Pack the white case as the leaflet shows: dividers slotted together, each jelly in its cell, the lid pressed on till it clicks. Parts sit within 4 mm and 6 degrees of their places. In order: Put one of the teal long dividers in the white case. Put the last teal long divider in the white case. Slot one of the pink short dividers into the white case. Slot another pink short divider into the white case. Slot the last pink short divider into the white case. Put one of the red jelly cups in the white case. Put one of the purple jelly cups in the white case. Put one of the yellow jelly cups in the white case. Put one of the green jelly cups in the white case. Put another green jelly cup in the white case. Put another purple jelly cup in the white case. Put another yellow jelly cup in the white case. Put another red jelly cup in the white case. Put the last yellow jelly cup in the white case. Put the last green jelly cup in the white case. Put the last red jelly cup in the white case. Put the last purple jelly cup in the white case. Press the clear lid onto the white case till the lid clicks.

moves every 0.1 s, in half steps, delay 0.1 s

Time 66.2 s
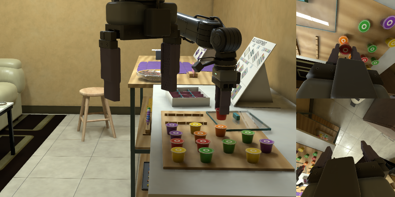C514 R497533380500600500419500441094e435432403 L558577514500600502508502400039e497500576

L500500608504500499500
L500502608506500500500
L503500606e462484513
L501500606504500501500
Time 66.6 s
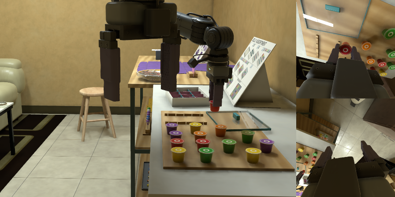C514 R497533380500600500419500441094e435432403 L557577535500600505507505400039e486496581

L500500608506500500500
L499500605
L501500606504500501500
L501500606504498501500
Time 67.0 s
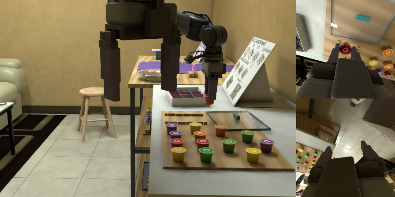C514 R497533380500600500419500441094e435432403 L557577562500600508507508401039e478493582

L501500606506498500500
L501500606
L502498608504500499500e511498523
L501500606504500499500
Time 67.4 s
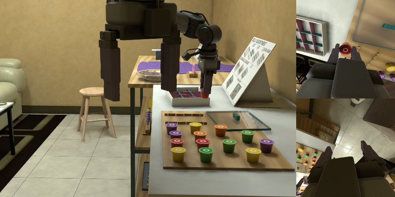C514 R497533380500600500419500441094e435432403 L557577586499599511508511401039e477493581

L500500608506500502500
L499500605504500501500
L502498604504500499500
L500498608504500499500
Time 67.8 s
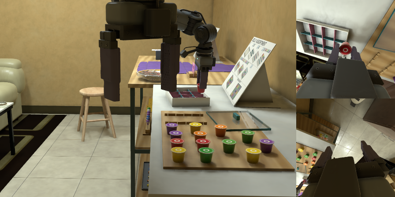C514 R498533380500600500419500441094e435432403 L557577610499599514508514401039e481492589

L500498608504500501500
L501500606504500501500
L501500606504500499500
L500500601504500499500
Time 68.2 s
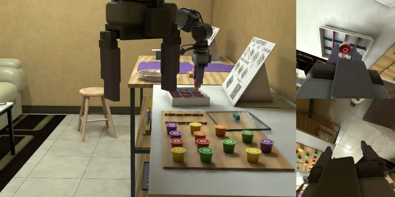C514 R498533380500600500419500441094e435432403 L557577634498599517508517402039e486488599

L501504580504500499500
L501510555504500499500
L500514525
L500514506
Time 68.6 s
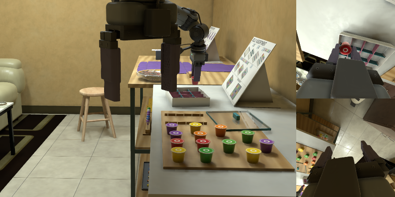C514 R498533380500600500419500441094e435432403 L557578651499598519508519402039e491484607

L500510500
hold
hold
L501502498
